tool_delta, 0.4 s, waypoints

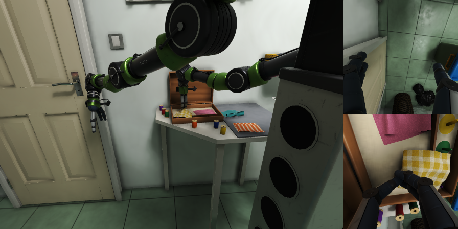R 64 367 999, 1 100 -9, 5 -9 -99, 0, tips 0 -4 144, 12 -3 145, -12 4 148. L -423 382 816, 0 100 0, 7 0 -100, 126, tips 0 75 145, 12 -74 147, -12 -74 147. Base. Camera 1200, -1 39 92, 100 4 0

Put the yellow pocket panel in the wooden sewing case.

R500467511517500500500t500526482i500481488m500474485 L500500500500500500500 B500499500
